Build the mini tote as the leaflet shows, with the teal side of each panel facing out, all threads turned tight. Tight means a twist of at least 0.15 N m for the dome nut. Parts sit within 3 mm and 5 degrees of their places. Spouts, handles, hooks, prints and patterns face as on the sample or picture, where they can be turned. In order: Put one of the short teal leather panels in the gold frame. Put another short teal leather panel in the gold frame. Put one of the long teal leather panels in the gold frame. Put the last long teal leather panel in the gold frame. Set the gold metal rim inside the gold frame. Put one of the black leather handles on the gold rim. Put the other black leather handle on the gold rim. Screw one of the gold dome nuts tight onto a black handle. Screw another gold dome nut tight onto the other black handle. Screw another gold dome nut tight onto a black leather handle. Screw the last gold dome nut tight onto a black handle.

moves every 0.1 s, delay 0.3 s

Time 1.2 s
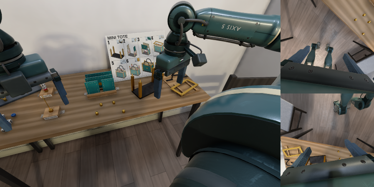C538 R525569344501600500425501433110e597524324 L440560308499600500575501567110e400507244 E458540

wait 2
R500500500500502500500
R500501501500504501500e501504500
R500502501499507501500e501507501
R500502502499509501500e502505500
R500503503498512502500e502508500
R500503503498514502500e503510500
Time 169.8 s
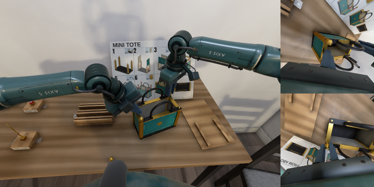C543 R531596353499600499423499436015e594540312 L500598330548586519580448532000e404547292 E491543

R500501500500556500500
R500501500500556500500
R500501500500556500500
R500501500500556500500
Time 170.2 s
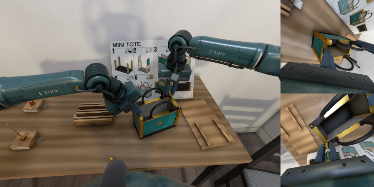C543 R531596353499600499401499511015e594539312 L500598330548586519580448532000e404546292 E491543

R500501500500555500500e500499500
R500501500500555500500
R500501500500556500500
R500501500500556500500
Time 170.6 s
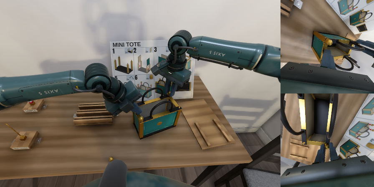C543 R531596353499600500442500581015e594540312 L500598330548586519580448532000e404546292 E491543

R500501500500556500500e500498500 Le501501501
R500501500500556500500
R500501500500557500500
R500501500500556500500
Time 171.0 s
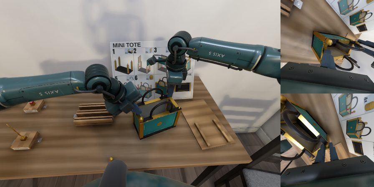C544 R532599351499600500520501598015e595543311 L501601329548586519579448532000e405550290 E491543

R500501500500556500500
R500501500500555500500
R500501500500555500500
R500501500500556500500e500499500
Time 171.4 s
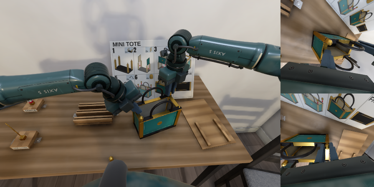C543 R531595353499600499587501549015e594539312 L500597330548586519580448532000e404546292 E491543

R500501500500556500500
R500501500500556500500
R500501500500556500500
R500501500500556500500e502498499
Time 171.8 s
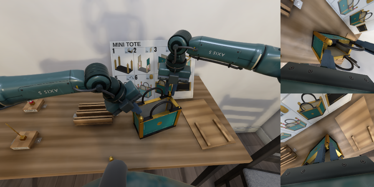C543 R531596353499600499595501469015e594540312 L500598330548586519580448532000e404546292 E491543

R500501500500557500500
R500501500500556500500
R500501500500555500500
R500501500500543500500
